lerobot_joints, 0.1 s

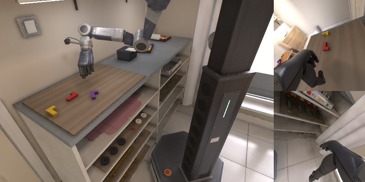R joints -24 17 143 51 25 -59 -136, 220 -331 625, -1 0 -100, 100 1 -1, 96, tips 15 -12 123, 21 106 124, 4 106 125, -13 107 122, -28 104 102. L joints 27 35 50 74 -63 -98 89, 197 594 936, 1 0 -100, 98 -20 0, 17, tips 17 -25 106, 17 -70 107, 6 -43 74, -10 -40 66, -22 -39 60. Torso joints 718. Base. Camera -587 480 1327, 81 -17 -56, -23 -97 -4
{"right_j1.pos": -24.1, "right_j2.pos": 17.2, "right_j3.pos": 143.0, "right_j4.pos": 51.0, "right_j5.pos": 25.2, "right_j6.pos": -58.8, "right_j7.pos": -136.2, "right_grip.pos": 100, "right_thumb_x.pos": 15.0, "right_thumb_y.pos": -12.1, "right_thumb_z.pos": 123.1, "right_index_x.pos": 21.1, "right_index_y.pos": 105.7, "right_index_z.pos": 124.2, "right_middle_x.pos": 4.0, "right_middle_y.pos": 106.3, "right_middle_z.pos": 125.3, "right_ring_x.pos": -12.5, "right_ring_y.pos": 106.7, "right_ring_z.pos": 121.6, "right_little_x.pos": -28.1, "right_little_y.pos": 104.4, "right_little_z.pos": 102.2, "left_j1.pos": 26.7, "left_j2.pos": 35.3, "left_j3.pos": 49.7, "left_j4.pos": 74.1, "left_j5.pos": -63.4, "left_j6.pos": -98.5, "left_j7.pos": 88.8, "left_grip.pos": 18, "left_thumb_x.pos": 16.6, "left_thumb_y.pos": -24.6, "left_thumb_z.pos": 106.3, "left_index_x.pos": 17.2, "left_index_y.pos": -69.7, "left_index_z.pos": 107.3, "left_middle_x.pos": 6.4, "left_middle_y.pos": -43.4, "left_middle_z.pos": 74.3, "left_ring_x.pos": -9.9, "left_ring_y.pos": -40.0, "left_ring_z.pos": 66.1, "left_little_x.pos": -21.6, "left_little_y.pos": -39.2, "left_little_z.pos": 59.5, "t1.pos": 717.5, "forward.pos": 0.0, "left.pos": 0.0, "turn_left.pos": 0.0}

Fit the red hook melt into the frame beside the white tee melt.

{"right_j1.pos": -24.1, "right_j2.pos": 17.2, "right_j3.pos": 143.0, "right_j4.pos": 51.0, "right_j5.pos": 25.2, "right_j6.pos": -58.8, "right_j7.pos": -136.2, "right_grip.pos": 100, "right_thumb_x.pos": 14.9, "right_thumb_y.pos": -12.0, "right_thumb_z.pos": 123.1, "right_index_x.pos": 21.1, "right_index_y.pos": 105.6, "right_index_z.pos": 124.3, "right_middle_x.pos": 3.9, "right_middle_y.pos": 106.3, "right_middle_z.pos": 125.3, "right_ring_x.pos": -12.6, "right_ring_y.pos": 106.7, "right_ring_z.pos": 121.6, "right_little_x.pos": -28.2, "right_little_y.pos": 104.3, "right_little_z.pos": 102.2, "left_j1.pos": 32.0, "left_j2.pos": 38.1, "left_j3.pos": 51.0, "left_j4.pos": 69.8, "left_j5.pos": -65.6, "left_j6.pos": -99.2, "left_j7.pos": 93.9, "left_grip.pos": 18, "left_thumb_x.pos": 16.6, "left_thumb_y.pos": -24.5, "left_thumb_z.pos": 106.3, "left_index_x.pos": 17.0, "left_index_y.pos": -70.0, "left_index_z.pos": 107.5, "left_middle_x.pos": 6.3, "left_middle_y.pos": -44.2, "left_middle_z.pos": 74.4, "left_ring_x.pos": -9.9, "left_ring_y.pos": -40.1, "left_ring_z.pos": 66.8, "left_little_x.pos": -21.5, "left_little_y.pos": -39.3, "left_little_z.pos": 59.5, "t1.pos": 717.5, "forward.pos": 0.2, "left.pos": -0.2, "turn_left.pos": 0.0}
